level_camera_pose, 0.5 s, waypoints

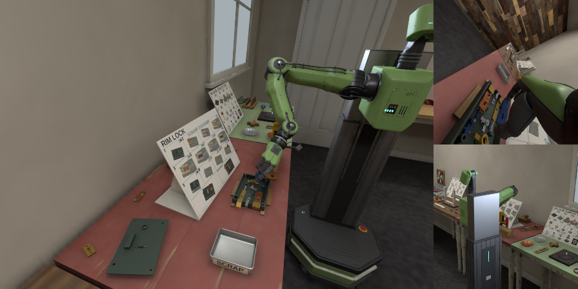R 185 470 661, -49 87 -2, -31 -19 -93, 37, tips 15 10 124, 15 79 125, 6 45 63, -10 43 56. Base. Camera 550, 2 45 89, 100 -3 0
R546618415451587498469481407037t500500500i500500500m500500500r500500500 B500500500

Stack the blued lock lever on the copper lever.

R546618415452587498469481407022t501510499i501492499 B550500499
